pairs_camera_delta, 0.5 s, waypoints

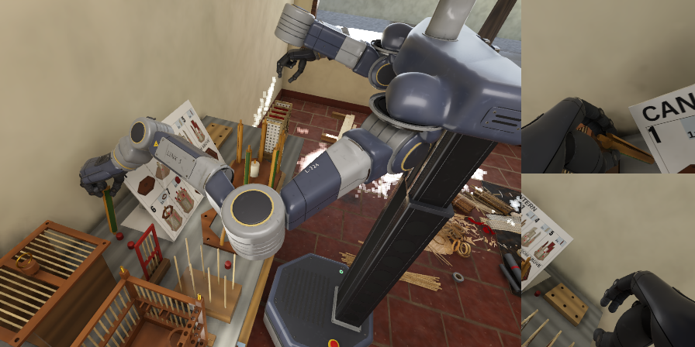R 100 -384 1074, -44 65 62, -89 -40 -22, 30, tips 15 24 124, 24 70 125, 6 69 125, -10 40 66, -21 39 60. L -387 44 678, -26 72 64, 97 16 21, 13, tips 15 -33 124, 24 -63 125, 6 -58 125, -10 -43 56, -22 -42 51. Base. Camera 735, 9 -75 -65

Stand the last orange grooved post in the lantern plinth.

R: position x=+0 y=+0 z=-1 grip=-1 thumb thumb_x=+0 thumb_y=+0 thumb_z=+0 index index_x=+0 index_y=+1 index_z=+0 middle middle_x=+0 middle_y=+0 middle_z=+0 ring ring_x=+0 ring_y=+0 ring_z=+0 little little_x=+0 little_y=+0 little_z=+0 | L: position x=+121 y=+15 z=-23 rotation rx=-2.4 ry=+17.6 rz=+12.7 grip=-13 thumb thumb_x=+1 thumb_y=-11 thumb_z=-3 index index_x=-1 index_y=+5 index_z=-1 middle middle_x=+0 middle_y=+4 middle_z=-1 ring ring_x=+0 ring_y=+0 ring_z=+0 little little_x=+0 little_y=+0 little_z=+0 | base forward=+0 left=+0 turn_left=+0.0
